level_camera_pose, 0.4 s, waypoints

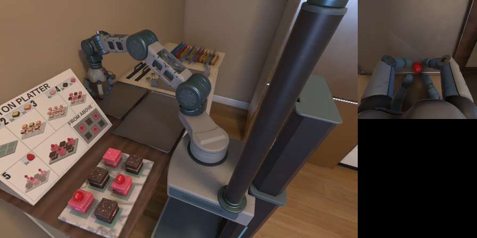R -399 598 880, -9 100 4, -91 -6 -40, 44, tips 0 -31 157, 31 0 157, 0 31 158, -31 0 157. Base. Camera 645, 3 66 75, 100 -5 0
R400650470491600504409494460044t500500500i500500500m500500500r500500500 B500500500

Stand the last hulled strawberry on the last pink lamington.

R400655470491600503409493460031t500507500i493500500m500493500r507500500
